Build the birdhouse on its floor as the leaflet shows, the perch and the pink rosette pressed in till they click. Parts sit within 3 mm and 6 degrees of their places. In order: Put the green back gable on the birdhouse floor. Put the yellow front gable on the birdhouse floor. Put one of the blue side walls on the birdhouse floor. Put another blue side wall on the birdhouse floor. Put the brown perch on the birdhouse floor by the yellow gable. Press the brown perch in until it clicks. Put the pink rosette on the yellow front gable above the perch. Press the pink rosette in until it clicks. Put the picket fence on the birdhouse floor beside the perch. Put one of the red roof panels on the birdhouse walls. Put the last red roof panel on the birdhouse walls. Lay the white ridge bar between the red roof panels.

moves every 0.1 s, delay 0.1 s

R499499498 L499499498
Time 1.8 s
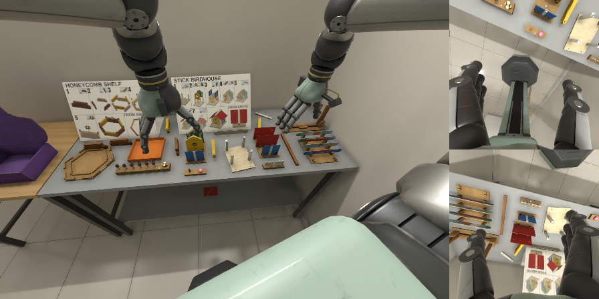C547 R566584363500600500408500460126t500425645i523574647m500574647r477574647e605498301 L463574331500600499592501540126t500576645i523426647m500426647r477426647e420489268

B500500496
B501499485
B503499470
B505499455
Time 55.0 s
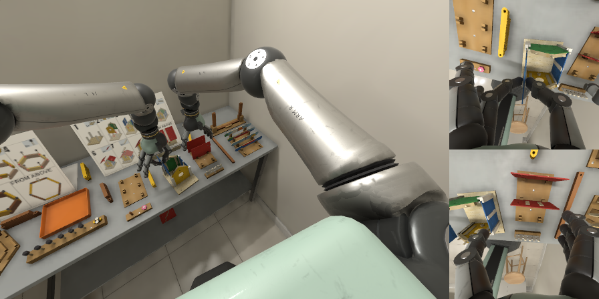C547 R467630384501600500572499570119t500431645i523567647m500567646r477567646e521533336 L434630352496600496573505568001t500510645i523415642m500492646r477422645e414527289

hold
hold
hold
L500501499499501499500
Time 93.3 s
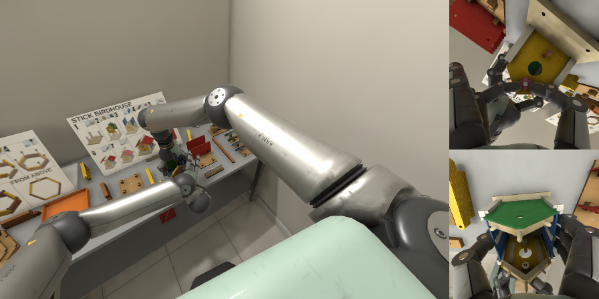C547 R441652361501600500572499570088t500445645i523550647m500551647r477550647e502548328 L453645351453541579441552438013t500518629i523404635m500487631r477410638e409598274

hold
Lt500502500m500498500
Lt500502500m500498500
Lt500505500m500494500r500499500
Lt500507500i500497497m500491500r500494496
Rr500492500 Lt500505500i500495496m500493500r500491494
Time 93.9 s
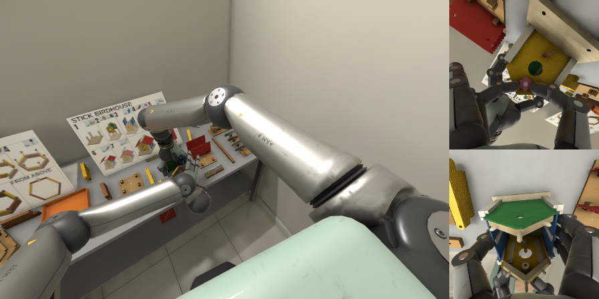C547 R441652361501600500572499570088t500445645i523550647m500551647r477550647e502548328 L452645351453541579441552438018t500520629i523404635m500484631r477409638e409597275

Lt500502500r500491493
hold
Rr500491500 Li500496496r500496497
hold
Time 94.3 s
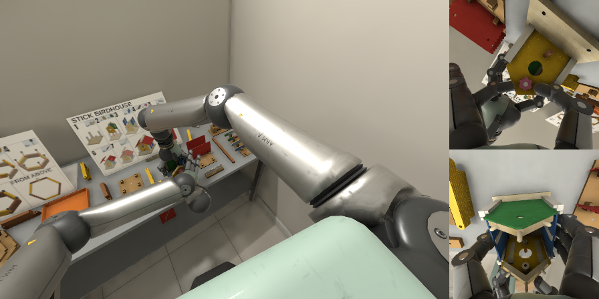C547 R441652361501600500572499570088t500445645i523550647m500551647r477550647e502548328 L452645351453541579441552438029t500524629i523400632m500478631r477400631e409597275

Rt500536495r500491499 Lr500499499
Lr500499499
Li500498498
hold
Rr500491500 L502500498499503498500
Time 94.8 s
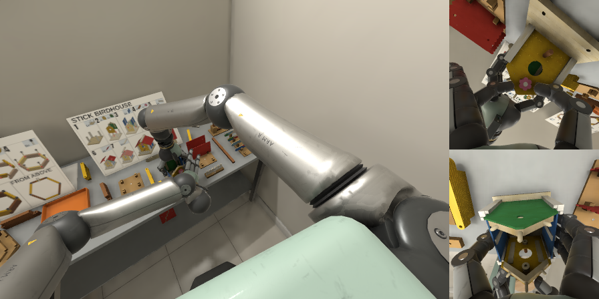C547 R441652361501600500572500570088t500446644i523551646m500551647r477551646e502548328 L452645351453541579441552438029t500524629i523402633m500477631r477399631e409597275

Rm500461494 L505500497497508495500i500495496
Rt500536496 L507500497495512493500r500498498
L509499497494513491500i500496496
Rr500491501 L508496500493511491500i500497497
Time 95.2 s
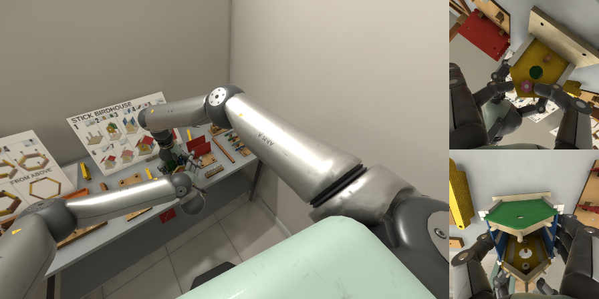C547 R441652361501600500572500570088t500446644i523551646m500551647r477551646e502548328 L455645350467547582438554444029t500524629i523400631m500477631r477399631e405588278

L509492503492508492500i500497497e494445516
L507491505493506494500
Rt500535496r500490501 L502494507496503497500
Ri500491500 L497497507
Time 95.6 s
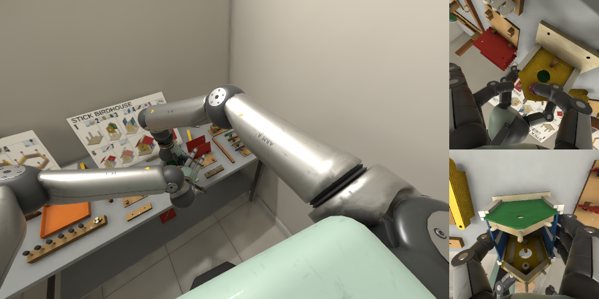C547 R441652361501600500572500570088t500446644i523551646m500551647r477551646e502548328 L458643352481557580437555446029t500524629i523400632m500477631r477399631e401566285

L495498506i500496496
Rr500490500 L493497507500500500500
L492498508
L491499509
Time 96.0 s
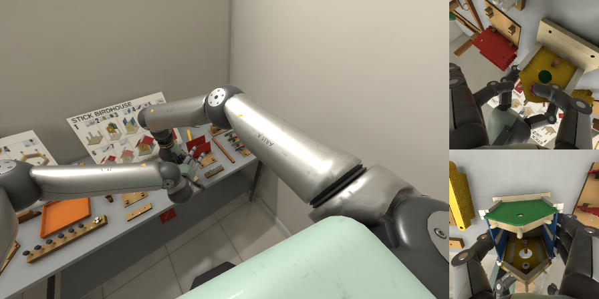C547 R441652362500600501572499570088t500446644i523551647m500551647r477551647e501548328 L456643354482559579437555445028t500523627i523400631m500477631r477399631e400563285

L491499509t500502503
Rm500460494 L492499508t500503504
Rt500535497 Lt500505505
Lt500506506
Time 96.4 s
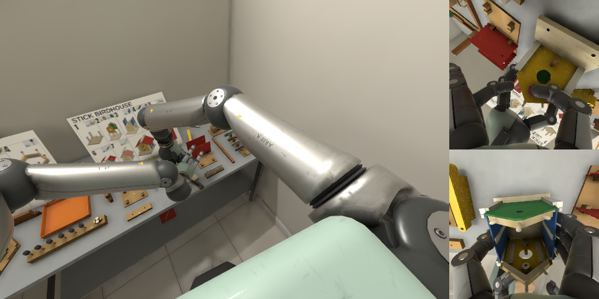C547 R440651363500600501572499570088t500446644i523551647m500551647r477551647e501549328 L455643356482559579437555445025t500520625i523400631m500477631r477399631e400561285

Rt500534497 L495499506t500507507
Lt500508508
Rr500489500 L497499504t500508508
Ri500491500 L502500499t500509509e502497503
L506501493t500509508e504503502
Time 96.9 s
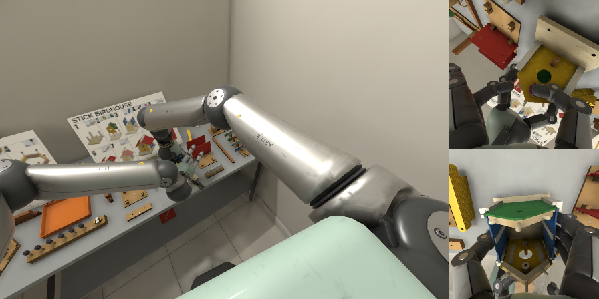C547 R440652363500600501572499570088t500445644i523550646m500551647r477551647e501549328 L455643355482559579438555444027t500522627i523400631m500477631r477399631e400562285

L508502487502500502500t500509507e505513500
L506504485504498503500e507522499
Ri500491500 L503506485505497505500t500502500
L501505489505497505500t500496496
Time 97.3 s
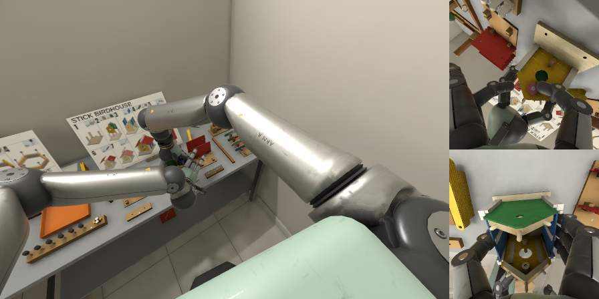C547 R441652361501600500572499570088t500445644i523550646m500551647r477550647e502548328 L458644350479556580437555445035t500530634i523400631m500477631r477399631e402568284

L500502494t500494495
hold
hold
hold
Rt500531498i500494501m500463495r500492500 L506500493497502497500
